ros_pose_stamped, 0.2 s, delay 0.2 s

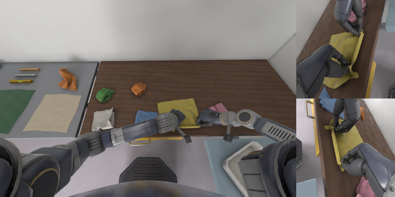R 344 -298 820, -1 0 -100, 61 79 0, 0, tips 15 48 123, 23 59 127, 5 45 122, -13 47 122, -28 49 109. L 344 -156 822, 0 0 -100, -70 71 0, 0, tips 11 -43 124, 22 -49 125, 9 -55 127, -13 -47 122, -28 -49 109. Base. Head 0 57. Camera 102 -2 1471, 54 0 -84, 0 -100 0
right_pose: {position: {x: 0.3438, y: -0.2979, z: 0.8205}, orientation: {x: -0.324, y: -0.946, z: 0.001, w: 0.003}}
right_gripper: {position: 0.0000}
right_thumb: {thumb_x: 0.0152, thumb_y: 0.0485, thumb_z: 0.1225}
right_index: {index_x: 0.0230, index_y: 0.0586, index_z: 0.1269}
right_middle: {middle_x: 0.0048, middle_y: 0.0449, middle_z: 0.1222}
right_ring: {ring_x: -0.0128, ring_y: 0.0473, ring_z: 0.1215}
right_little: {little_x: -0.0277, little_y: 0.0488, little_z: 0.1091}
left_pose: {position: {x: 0.3435, y: -0.1564, z: 0.8216}, orientation: {x: -0.381, y: 0.925, z: 0.000, w: 0.002}}
left_gripper: {position: 0.0000}
left_thumb: {thumb_x: 0.0112, thumb_y: -0.0431, thumb_z: 0.1238}
left_index: {index_x: 0.0220, index_y: -0.0495, index_z: 0.1254}
left_middle: {middle_x: 0.0092, middle_y: -0.0551, middle_z: 0.1274}
left_ring: {ring_x: -0.0127, ring_y: -0.0473, ring_z: 0.1216}
left_little: {little_x: -0.0276, little_y: -0.0491, little_z: 0.1091}
base: {forward: 0.0000, left: 0.0000, turn_left: 0.000}
head: {pan: -0.001, tilt: 1.001}

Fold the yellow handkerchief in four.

right_pose: {position: {x: 0.3440, y: -0.2982, z: 0.8205}, orientation: {x: -0.324, y: -0.946, z: 0.001, w: 0.002}}
right_gripper: {position: 0.0111}
right_thumb: {thumb_x: 0.0151, thumb_y: 0.0305, thumb_z: 0.1235}
right_index: {index_x: 0.0209, index_y: 0.0678, index_z: 0.1253}
right_middle: {middle_x: 0.0038, middle_y: 0.0689, middle_z: 0.1261}
right_ring: {ring_x: -0.0134, ring_y: 0.0691, ring_z: 0.1226}
right_little: {little_x: -0.0290, little_y: 0.0706, little_z: 0.1102}
left_pose: {position: {x: 0.3440, y: -0.1558, z: 0.8205}, orientation: {x: -0.382, y: 0.924, z: 0.001, w: 0.002}}
left_gripper: {position: 0.0085}
left_thumb: {thumb_x: 0.0154, thumb_y: -0.0298, thumb_z: 0.1232}
left_index: {index_x: 0.0213, index_y: -0.0645, index_z: 0.1259}
left_middle: {middle_x: 0.0054, middle_y: -0.0655, middle_z: 0.1259}
left_ring: {ring_x: -0.0138, ring_y: -0.0681, ring_z: 0.1223}
left_little: {little_x: -0.0288, little_y: -0.0717, little_z: 0.1102}
base: {forward: 0.0001, left: 0.0001, turn_left: 0.000}
